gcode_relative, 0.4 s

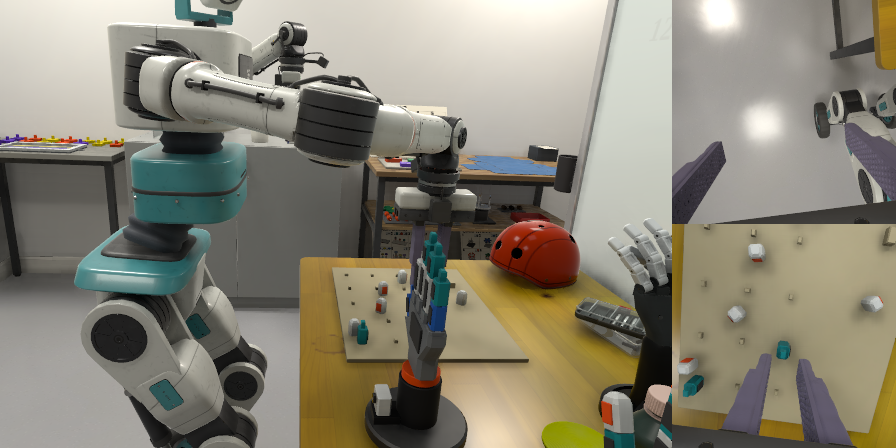R 484 -194 91, -1 0 -100, 100 2 -1, 28. L 220 381 275, 0 0 -100, 0 -100 0, 128. Base. Camera 265 -973 432, 7 95 -29, 100 -5 5

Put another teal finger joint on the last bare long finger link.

T1 G91 G1 X0.3 Y1.0 Z-6.1 A0.3 B-0.2 C-1.1 S27.9
